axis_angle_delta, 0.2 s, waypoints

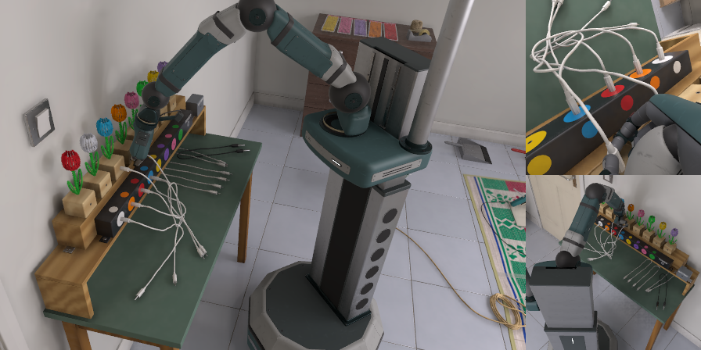R 585 -310 244, 0 -68 -73, 55 62 -57, 0, tips 18 37 105, 19 55 108, 6 44 63. Base. Camera 877 856 1040, -44 -68 -59, -86 50 7

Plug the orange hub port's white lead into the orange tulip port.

position: 0.0 0.1 0.2; rotation: -0.95 -0.22 -0.23 0.1; thumb: 0.0 -0.1 0.0; index: 0.0 0.1 0.0; middle: 0.0 0.0 0.0
